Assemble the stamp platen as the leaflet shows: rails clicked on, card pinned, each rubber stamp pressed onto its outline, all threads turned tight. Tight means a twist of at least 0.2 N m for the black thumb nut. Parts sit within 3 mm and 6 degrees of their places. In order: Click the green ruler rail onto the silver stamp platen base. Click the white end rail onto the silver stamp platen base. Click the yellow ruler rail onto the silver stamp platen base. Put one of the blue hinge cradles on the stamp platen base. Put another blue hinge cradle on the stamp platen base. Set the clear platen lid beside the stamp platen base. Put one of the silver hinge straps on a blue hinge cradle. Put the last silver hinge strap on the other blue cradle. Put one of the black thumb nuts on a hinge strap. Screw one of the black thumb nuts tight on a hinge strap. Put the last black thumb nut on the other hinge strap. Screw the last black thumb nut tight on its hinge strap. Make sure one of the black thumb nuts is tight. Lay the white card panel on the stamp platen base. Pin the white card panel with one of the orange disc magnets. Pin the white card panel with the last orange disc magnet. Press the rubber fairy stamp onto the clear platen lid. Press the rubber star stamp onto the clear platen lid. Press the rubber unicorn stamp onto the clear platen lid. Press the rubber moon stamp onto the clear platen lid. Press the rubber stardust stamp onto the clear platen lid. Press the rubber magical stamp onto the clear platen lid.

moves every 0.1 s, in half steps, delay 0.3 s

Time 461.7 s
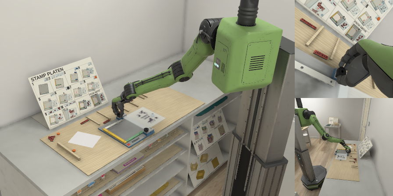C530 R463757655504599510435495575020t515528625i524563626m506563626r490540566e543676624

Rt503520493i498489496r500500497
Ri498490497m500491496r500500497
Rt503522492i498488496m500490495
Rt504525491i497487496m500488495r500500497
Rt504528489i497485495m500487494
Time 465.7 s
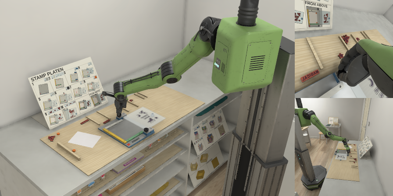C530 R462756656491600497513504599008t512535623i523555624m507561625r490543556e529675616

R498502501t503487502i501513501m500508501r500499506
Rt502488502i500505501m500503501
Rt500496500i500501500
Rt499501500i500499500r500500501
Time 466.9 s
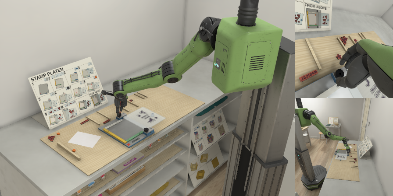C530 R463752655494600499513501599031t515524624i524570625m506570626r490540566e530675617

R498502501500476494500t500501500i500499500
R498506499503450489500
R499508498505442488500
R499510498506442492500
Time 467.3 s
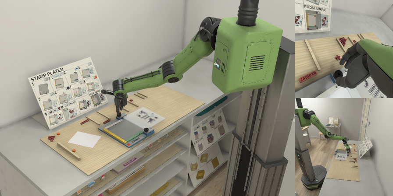C530 R463752655498600499501501600031t515524624i524570625m506570626r490540566e531675618

R499510498507442494500
R499510498509446493500
R499516498503466497500
R499520498499488502500
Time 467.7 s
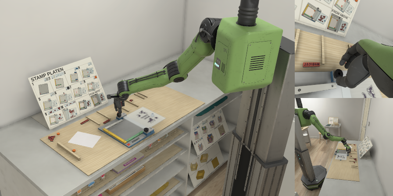C530 R463754655503600504463498593030t515524624i524569625m506570626r490540566e539676622

R499514498
hold
hold
R502500499500500500500
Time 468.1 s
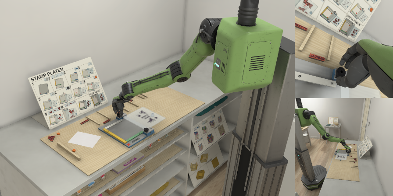C530 R463757655503600505449497586030t515524624i524569625m506570626r490540566e540676622

hold
hold
R500500500500504500500t500505500i500495500m500494500
R500500500498508501500
Rt500505500i500495500m500494500
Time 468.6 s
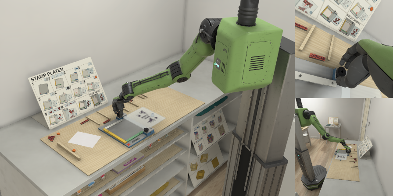C530 R463757655503600505449497586030t515524624i524569625m506570626r490540566e540676622

Rt500499500i500495500m500494500
Rt500499500i500495500m500497500
Rt501508498i499497499m500496498
Rt502523493i498492497m500491495r500500498
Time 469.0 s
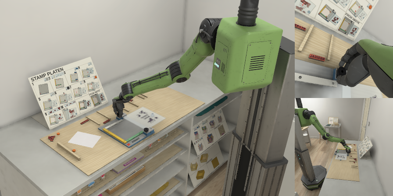C530 R463757655503600504452498588021t515528625i524564625m506564626r490540566e540676622

Rt504535486i497486495m499486493r500500497
Rt504537484i497484494m499484492r500500497
Ri497482493m499483492r500500497
Rr500500497
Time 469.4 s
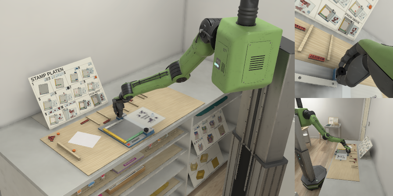C530 R463758655503600504452498588018t515529624i524562625m506562625r490540565e540676622

Rr500500497
Rr500500497
hold
Rr500501497
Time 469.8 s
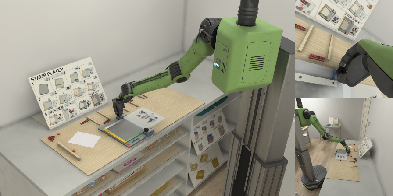C530 R463758655503600504452498588017t515530624i524562625m506562625r490540561e540676622

hold
R500500500500502500500
R501500502499510502500t503535484r500501499
R501500502497520503500
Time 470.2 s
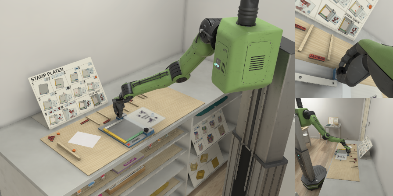C530 R463758655503600504452498588017t515530624i524562625m506561625r490541557e540676622

R501498502495526504500
R501498502495526504500
R501500502495526504500
R501498502495526504500
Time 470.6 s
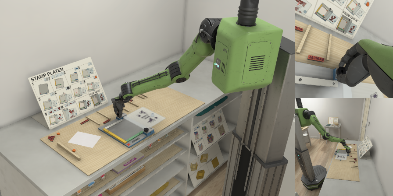C530 R463757655502600502461499592016t514530624i524562625m506562625r490542556e538676620

R502498501497526503500
R502498501497526503500t509535484i497485494r500501500
R502498501497528503500
R502498501497526503500t512535484
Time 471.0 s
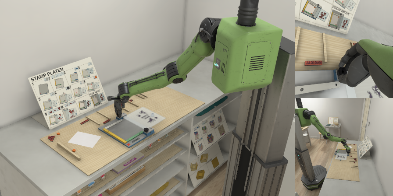C530 R463757655499600499480501598016t510530624i524560625m506562625r490542556e534676618

R502498501499516502500
hold
Rt515535484i497485494m499481491
hold
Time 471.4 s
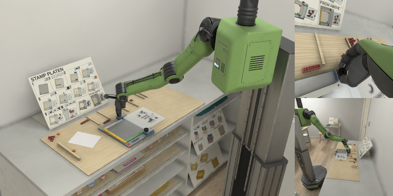C530 R463757655496600497497503600015t508531623i524560625m506563625r490543556e531675617

hold
Rt508519494i498492497m499490496
Rt499500500i499500500m499500500
Rt500499500i500502500m500501500
Rt500498500i500503500m500503500
Rt501498500i500503500m500504500
Rt503494500i500507500m500506500r500499502
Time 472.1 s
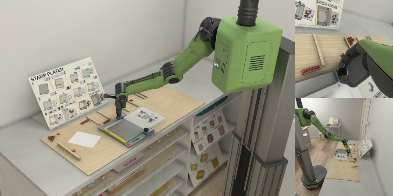C530 R463757655495600497498503600018t507529624i524561625m506564626r490543556e531675617

Rt505495500r500498506
Rt505497500r500497507
Rt504500500r500498506
Rr500499504
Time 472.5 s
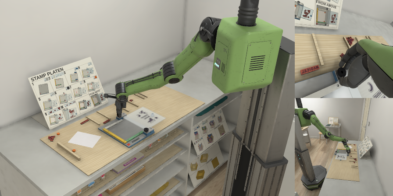C530 R463757656495600497499503600030t510523624i524568625m507569626r490542559e531675617

R499498498t502501500
R499494498
R500484500503500497500r500500501
R500470500505500495500
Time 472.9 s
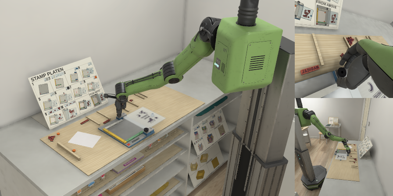C530 R463757656495600497499503600032t514523624i524569625m507570626r490540565e531675617

R500470500
hold
hold
R499500498500500500500
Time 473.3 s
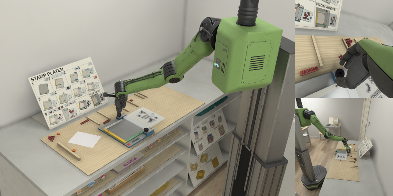C530 R463753655498600499499501600031t515523624i524569625m507570626r490540566e532675619

hold
hold
hold
hold
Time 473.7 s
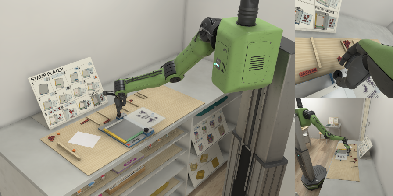C530 R463752655498600500499500600031t515523624i524569625m507570626r490540566e532675619

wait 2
Rt500499501i499502501m500499499
Rt500492502i498511502m499491494
Rt500479502i496523502m498478478
Rt500471499i495529499m499478463
Rt500474497i494524496m502485460
Ri495513496m501494476
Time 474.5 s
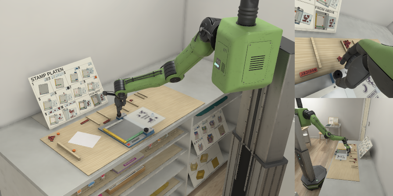C530 R463752655498600500499500600041t515514626i522582627m504558617r490540566e532675619

Ri497504498m500499488
Rm500500495
hold
hold
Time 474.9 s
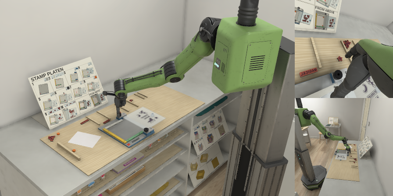C530 R463752655498600500499500600069t515489623i515602625m506543576r490540566e532675619

B500500503
B500500509
B500500518
B500500526
R499500496 B500500534
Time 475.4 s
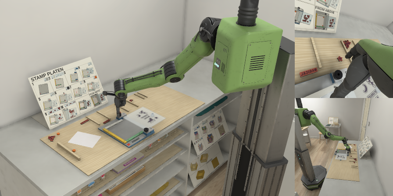C530 R462752654498600500498500600069t515488623i515601625m506543575r490540566e532675618

B500500541
B500500548
R499498498 B500500553
B500500560
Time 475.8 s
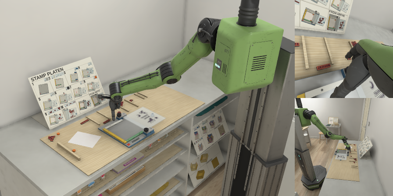C530 R453752643498600499490501599069t515488623i515601625m506543575r490540566e524675611

B500500565
B500500570
B500500574
B500500577
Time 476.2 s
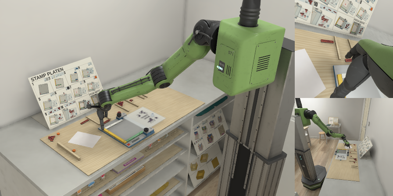C530 R438752617498600499473501596069t515488623i515601625m506543575r490540566e513675597

R501500498 B500500580
B500500582
R499500498500500500500 B500500584
B500500584
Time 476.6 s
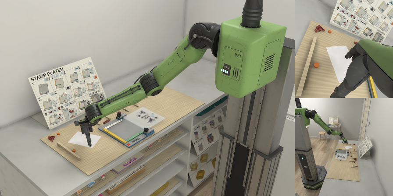C530 R425752579498600499452500588069t515488623i515601625m506543575r490540566e502675577

B500500583
B500500582
B500500580
B500500577
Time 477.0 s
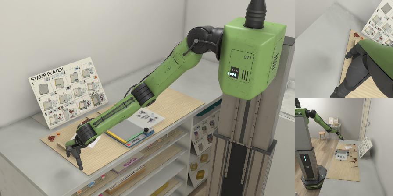C530 R421752529499600498429501571069t515488623i515601625m506543575r490540566e496675551

B500500574
B500500570
B500500565
R501500502 B500500558
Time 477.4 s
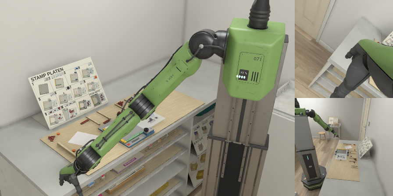C530 R427752493499600498416501555069t515488623i515601625m506543575r490540566e496675528

B500500553
B500500547
B500500540
B500500532
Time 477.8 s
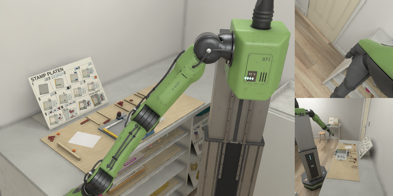C530 R439752462500600498407501538069t515488623i515601625m506543575r490540566e500675510

R501500502 B500500524
R499500502 B500500517
B500500509
B501500501
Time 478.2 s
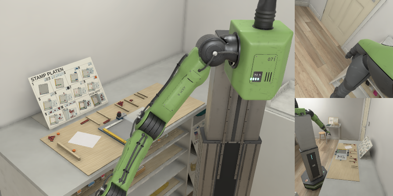C530 R449752444500600498404500527069t515488623i515601625m506543575r490540566e504675500

B503500494
R500500500 B506500486
B509500479
B513500473
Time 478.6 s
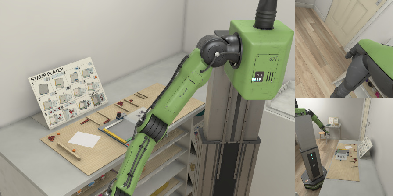C530 R451752441500600498403500525069t515488623i515601625m506543575r490540566e504675499

R498502501 B516499467
B519499460
R500500500 B521499455
B524499450
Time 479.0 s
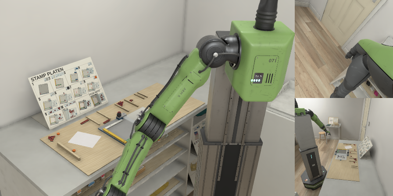C530 R444752447500600498405500531069t515488623i515601625m506543575r490540566e501675501

R501500502 B527499444
B529498439
R500500500500502500500 B531498434
B533498431
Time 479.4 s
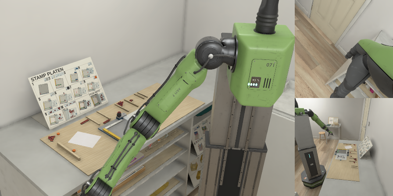C530 R432752460499600498411500545069t515488623i515601625m506543575r490540566e496675506

R500500500500500500500 B535498428
B537497424
B538497421
R499500502 B539497419
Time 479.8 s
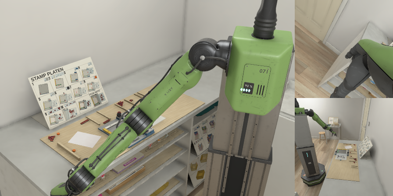C530 R419752481499600498422500563069t515488623i515601625m506543575r490540566e490675513

B539497418
B540497416
B540497416
B540496416
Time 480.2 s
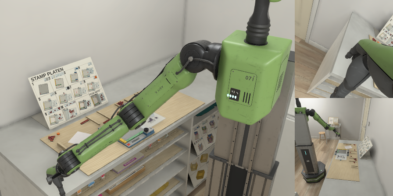C530 R408752509498600499439500579069t515488623i515601625m506543575r490540566e485675523

B540496416
B540497419
R500500500 B539497422
B537497422
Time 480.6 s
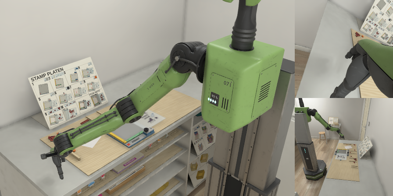C530 R405752542498600499462500592069t515488623i515601625m506543575r490540566e483675535

B536497424
B535497428
B533497432
B531497437
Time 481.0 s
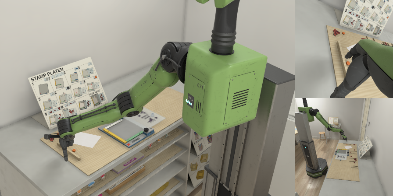C530 R410752570498600500485500599069t515488623i515601625m506543575r490540566e484675545

B528498442
B526498447
R499498498 B523498452
B521498457
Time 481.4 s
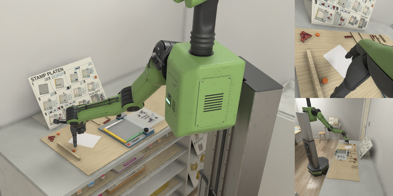C530 R419752594498600500506500600069t515488623i515601625m506543575r490540566e486675554

B518498464
B515499469
B511499476
B508499481
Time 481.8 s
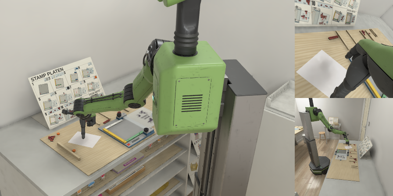C530 R429752610498600500521500598069t515488623i515601625m506543575r490540566e488675559

B506499487
R499498498
hold
hold
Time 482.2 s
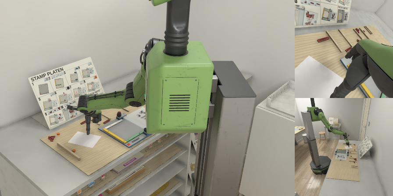C530 R433752616498600500526500596069t515488623i515601625m506543575r490540566e490675561

hold
hold
hold
hold
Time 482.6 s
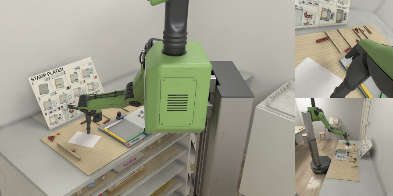C530 R432752616498600500527500596069t515488623i515601625m506543575r490540566e489675561

hold
hold
R496478509507502509500t501502500i500502499
R491452521513506517500
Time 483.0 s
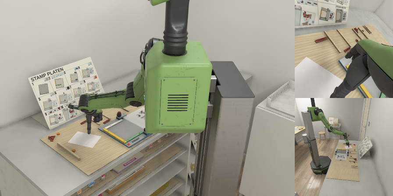C530 R433752616498600500527500596069t515488623i515601625m506543575r490540566e490675562

R484428525517508524500
R480412518519508532500
R476400503521504538500
R475392484518500541500t500499501
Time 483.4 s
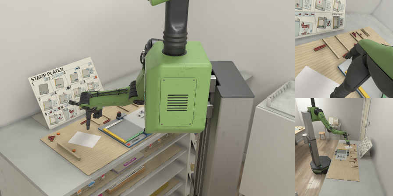C530 R431743620487599509531495595065t515491623i515599626m506543575r490540566e496673566

R478398465513498540500
R482410451508496537500
R486430450504496528500
R490452457501496520500
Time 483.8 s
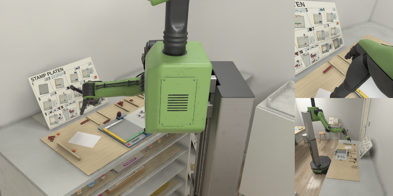C530 R425720618460589522534492594066t515490623i515599626m506543575r490540566e508666575

R495476474
R498494492499498504500
hold
hold
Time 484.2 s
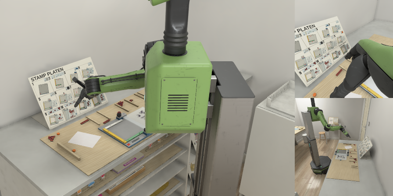C530 R422708609446581523532495595066t515490623i515599626m506543575r490540566e513661579

hold
R499506498e500506500
R499516498e500518500
R500528500e500530500
R500540500e499538498
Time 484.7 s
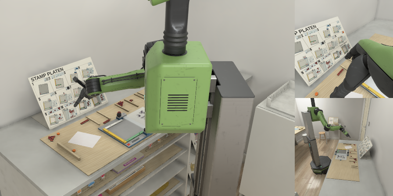C530 R422708609445580522532496595066t515490623i515599626m506543575r490540566e513661579

R500550500e499546498
R499554498e499550496
R499550498502500499500e499548498
R500544500e500544500
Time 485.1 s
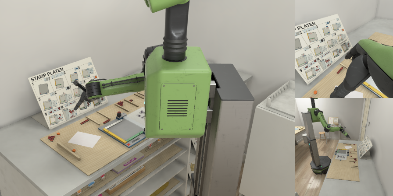C530 R422717609445580522532496595066t515490623i515599626m506543575r490540566e513669579

R500544500e500544500
R499546498e499546498
R499548498e499546498
R499546498e499544498
